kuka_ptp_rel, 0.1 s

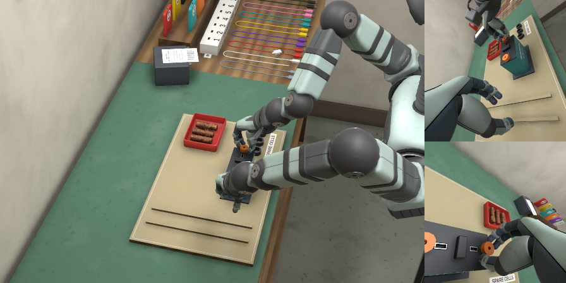R joints 136 -12 48 106 64 -11 52, 478 -45 966, 0 0 -100, 79 -61 0, 21, tips 14 23 104, 20 58 105, 5 56 105, -8 37 47. L joints 153 31 5 118 -5 -20 -67, 466 193 998, 1 0 -100, -56 83 -1, 34, tips 13 -16 104, 20 -63 105, 5 -63 105, -8 -34 55. Torso joints 720. Base. Camera 265 1357 2236, 16 -73 -66, -97 -23 2

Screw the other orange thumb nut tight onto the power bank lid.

R: PTP_REL {A1 0.99, A2 3.99, A3 -1.35, A4 4.12, A5 -5.73, A6 6.61, A7 -9.88}
R: GRIP(26.2)
R: SET_ring({ring_x 0.0, ring_y -0.5, ring_z 1.0})
L: GRIP(33.8)
